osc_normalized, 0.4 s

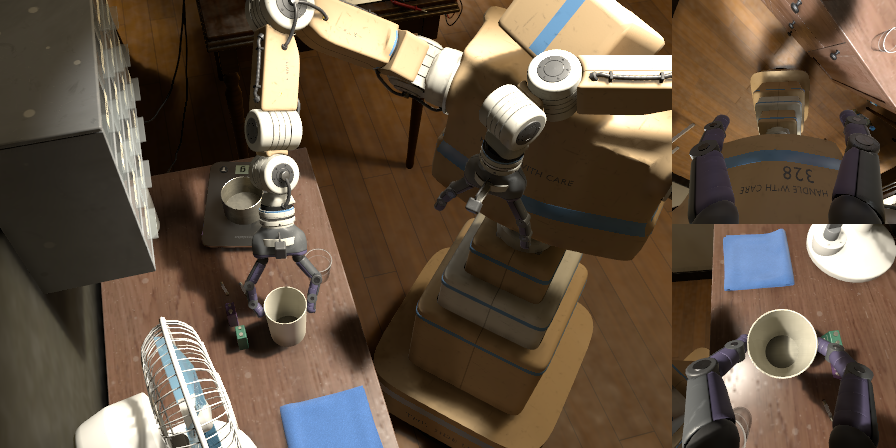R 502 -287 84, 52 38 -77, 59 -81 0, 70, tips 0 -45 147, 0 41 147. L 281 -41 244, 0 0 -100, 0 -100 0, 126, tips 0 75 146, 0 -74 147. Camera 977 97 1148, -51 -30 -81, -51 86 0

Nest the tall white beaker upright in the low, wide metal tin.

[0.004, -0.001, 0.051, 0.000, 0.000, 0.000, 0.18, 0.000, 0.045, -0.004, 0.000, -0.066, -0.009, 0.000, 0.000, 0.000, 0.000, 0.000, 0.000, -1.00, 0.000, 0.000, 0.000, 0.000, 0.000, 0.000]
